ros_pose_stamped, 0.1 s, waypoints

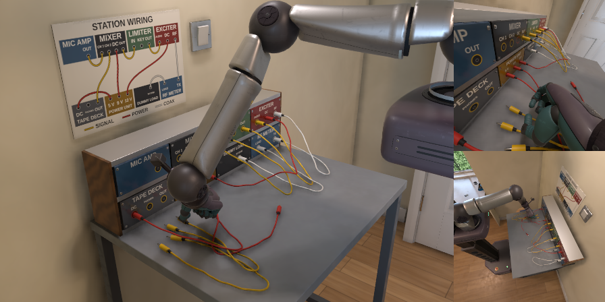R 567 204 36, 45 3 -89, 7 -100 0, 6, tips 17 32 106, 18 62 107, 7 44 74, -10 40 66, -21 39 59. Base. Camera -76 785 594, 61 -68 -41, -76 -65 -3
pose: {position: {x: 0.5670, y: 0.2037, z: 0.0365}, orientation: {x: -0.972, y: -0.033, z: -0.232, w: 0.005}}
gripper: {position: 0.0057}
thumb: {thumb_x: 0.0175, thumb_y: 0.0322, thumb_z: 0.1062}
index: {index_x: 0.0180, index_y: 0.0621, index_z: 0.1072}
middle: {middle_x: 0.0067, middle_y: 0.0435, middle_z: 0.0737}
ring: {ring_x: -0.0098, ring_y: 0.0398, ring_z: 0.0660}
little: {little_x: -0.0215, little_y: 0.0392, little_z: 0.0591}
base: {forward: 0.0000, left: 0.0000, turn_left: 0.000}

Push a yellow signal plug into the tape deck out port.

pose: {position: {x: 0.5666, y: 0.2058, z: 0.0273}, orientation: {x: -0.972, y: -0.038, z: -0.234, w: 0.008}}
gripper: {position: 0.0058}
thumb: {thumb_x: 0.0178, thumb_y: 0.0316, thumb_z: 0.1063}
index: {index_x: 0.0180, index_y: 0.0619, index_z: 0.1072}
middle: {middle_x: 0.0067, middle_y: 0.0436, middle_z: 0.0739}
ring: {ring_x: -0.0098, ring_y: 0.0398, ring_z: 0.0661}
little: {little_x: -0.0210, little_y: 0.0388, little_z: 0.0579}
base: {forward: 0.0005, left: 0.0000, turn_left: 0.000}
